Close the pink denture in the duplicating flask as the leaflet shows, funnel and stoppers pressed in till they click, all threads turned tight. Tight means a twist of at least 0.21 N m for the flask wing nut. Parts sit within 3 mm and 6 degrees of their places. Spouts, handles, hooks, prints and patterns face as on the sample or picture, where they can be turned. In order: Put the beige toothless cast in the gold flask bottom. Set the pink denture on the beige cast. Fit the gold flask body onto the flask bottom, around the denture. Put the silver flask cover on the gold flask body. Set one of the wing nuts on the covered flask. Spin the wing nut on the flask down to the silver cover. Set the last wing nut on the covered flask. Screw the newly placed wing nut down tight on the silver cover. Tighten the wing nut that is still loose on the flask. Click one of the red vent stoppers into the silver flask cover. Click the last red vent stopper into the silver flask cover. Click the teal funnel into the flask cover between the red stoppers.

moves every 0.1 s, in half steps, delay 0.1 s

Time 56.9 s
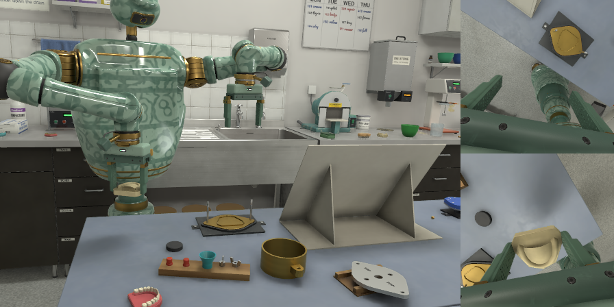C511 R442578492500600500401500515075e378505471 L516538551499600500419499441110e545482622

B509513536
B504506517
B504504514
B510507527
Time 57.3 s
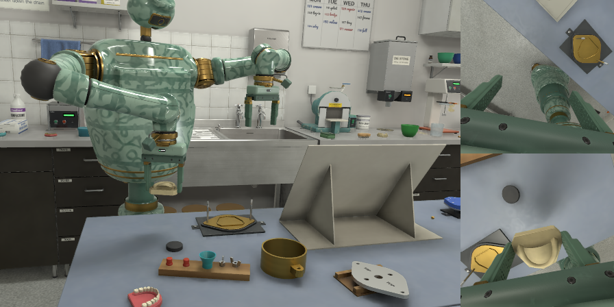C511 R457578495500600500400500506075e393505469 L525538561499600500425499434110e547482632

B516513544
B518516553
B517515551
B513511539
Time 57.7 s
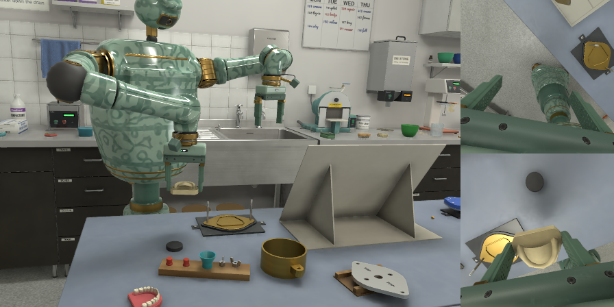C511 R478578500500600500400500493075e419505465 L538538574499600500434499425110e549482648

B507506521
B505503513
B508503520
B514506533
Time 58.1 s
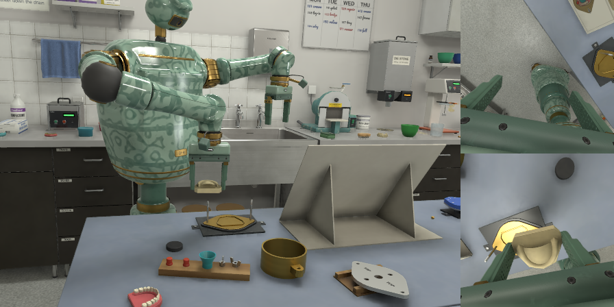C511 R488578503500600500401500487075e431505464 L542537582499600499439499421110e549482655

B517508539
B516508536
B510505524
hold
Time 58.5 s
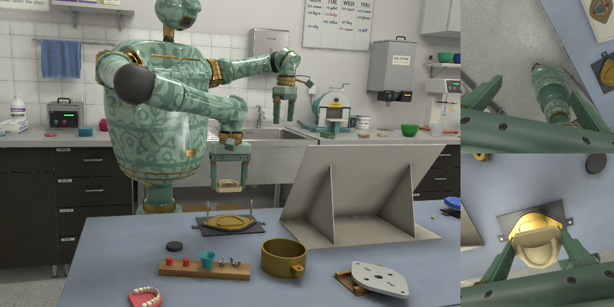C511 R505578509499600500403499476075e450505464 L550538592499600499448499415110e549482665

hold
hold
hold
hold
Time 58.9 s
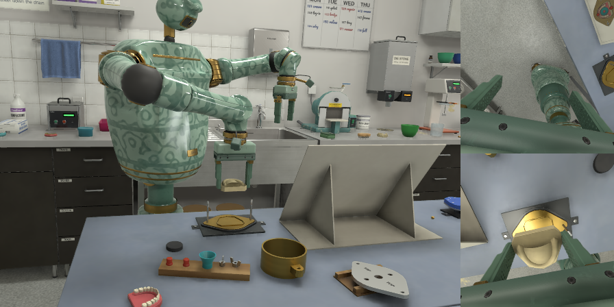C511 R504578509500600500403500476075e450505464 L549537592499600499448499414110e549482665

hold
hold
R496524499
R496554499
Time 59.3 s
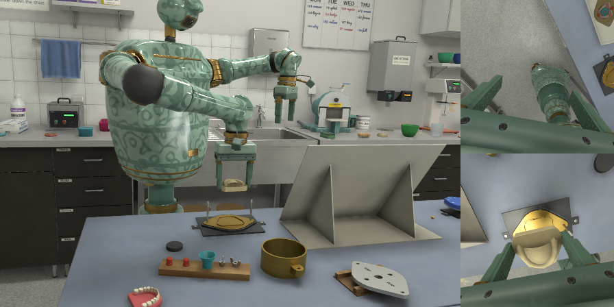C511 R505578509500600500403500476075e450505464 L550538593499600499448499414110e549482665

R496572501
R496574501
R497568503
R497556503
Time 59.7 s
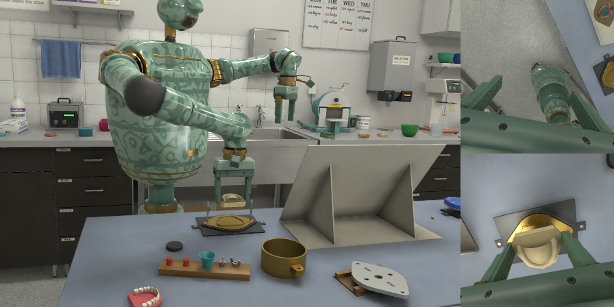C511 R504594509500600500403500476075e451514466 L550538593499600499448499414110e549482665

R498530500
hold
R500498500
hold
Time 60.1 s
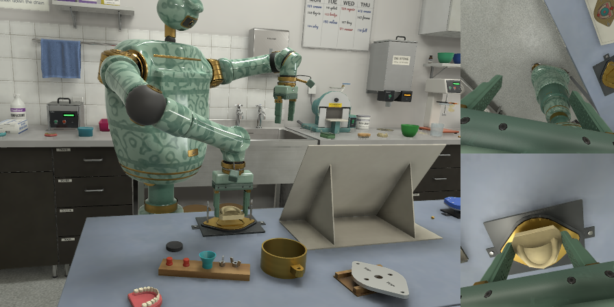C511 R504599509500600500403500476075e451517467 L550538593499600499448499414110e549482665

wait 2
R499504513
R497510525
R497516521
R498518509
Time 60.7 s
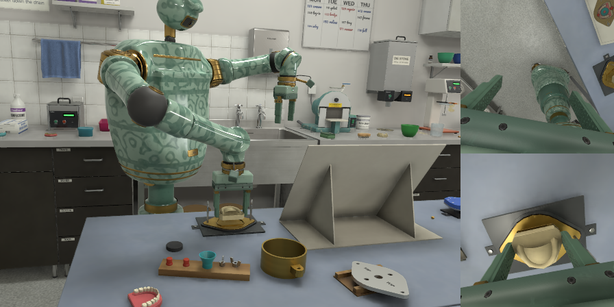C511 R503601512500600500403500476075e453518468 L550538593499600499448499414110e549482665

R500520500
R500520498
R498512500
hold
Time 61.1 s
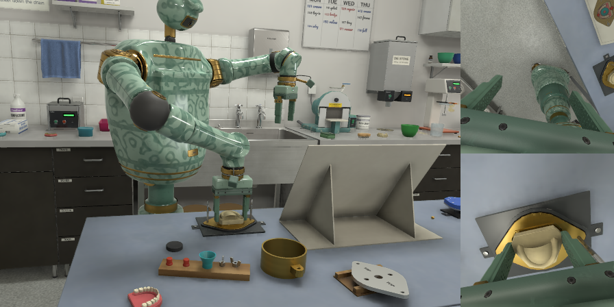C511 R503605512500600500403500476075e453521469 L550538593499600499448499414110e549482665

hold
hold
R500500500500500500510
R500498500
hold
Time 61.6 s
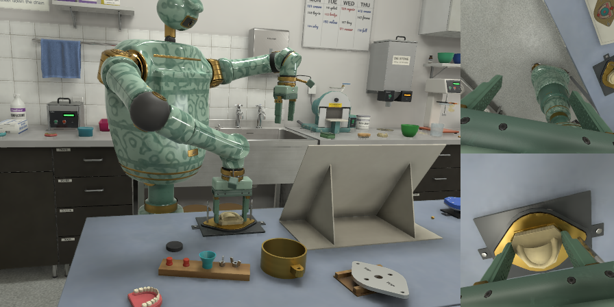C511 R503605513500600500403500476083e453521469 L550538593499600499448499414110e549482665

hold
hold
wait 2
R498468500
R498434500
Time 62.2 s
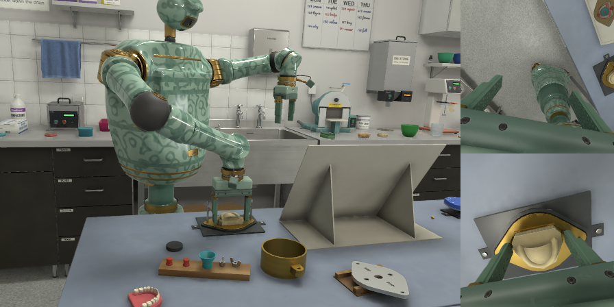C511 R503605513500600500403500476085e453521469 L550538593499600499448499414110e549482665

R498414500
R498414498500502500500
R490422482500508500500
R480436457500516500509
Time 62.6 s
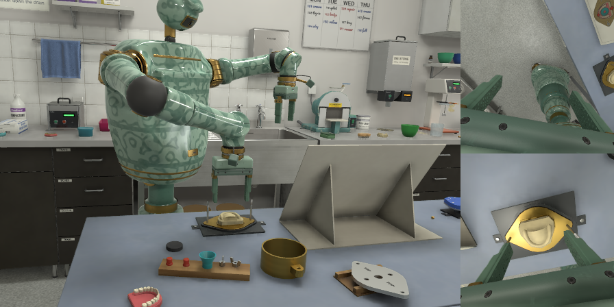C511 R503586511500600500402500478085e450509465 L550538593499600499448499414110e549482665

R467458427500528500500
R458476405500536502500
R452492394500540502500
R451498392500540500500
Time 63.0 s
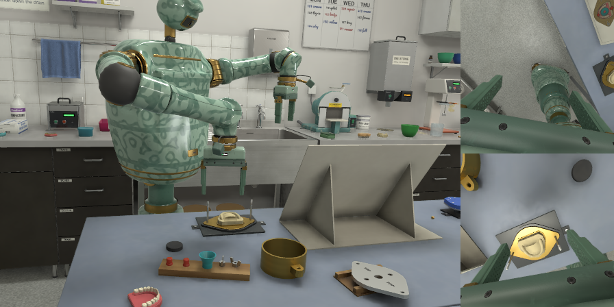C511 R495580493500600500400500502094e434505458 L550538593499600499448499414110e549482665

R451500392500542500500
R453500392500542500500
R453502392500542500500
R453502392500540500500
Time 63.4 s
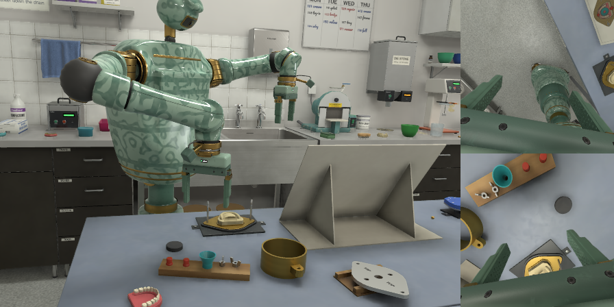C511 R486580473500600501404500528094e420504456 L550538593499600499448499414110e549482666

R451500392498540500500
R451500392498542500500
R453500392500542500500
R455500389500540500500
